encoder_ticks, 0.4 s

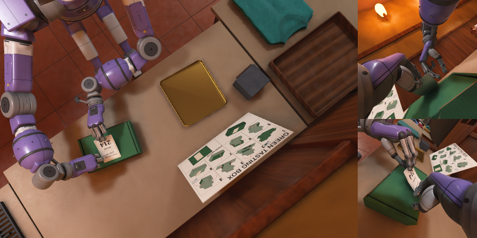R joints 98 40 -45 51 93 -90 -75, 614 -290 113, 0 0 -100, 20 98 0, 18, tips 15 30 124, 23 63 125, 6 63 125, -10 40 66. L joints 87 -1 -91 89 -40 -75 86, 557 -206 142, 81 -18 -55, -51 23 -83, 0, tips 16 -36 124, 23 -49 124, 6 -46 125, -10 -43 56. Torso joints 334. Base. Camera 789 25 1179, -13 8 -99, 52 85 0
3162,2499,1541,2627,3104,1029,1197,18,15,30,124,23,63,125,6,63,125,-10,40,66,3036,2032,1008,3066,1599,1194,3025,0,16,-36,124,23,-49,124,6,-46,125,-10,-43,56,334,0,0,2048

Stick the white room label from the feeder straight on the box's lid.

3162,2499,1541,2628,3104,1029,1197,18,15,31,124,23,63,125,7,63,126,-10,41,66,3015,2032,968,3047,1549,1180,3070,0,16,-45,121,22,-46,123,5,-41,122,-10,-42,56,334,0,0,2048
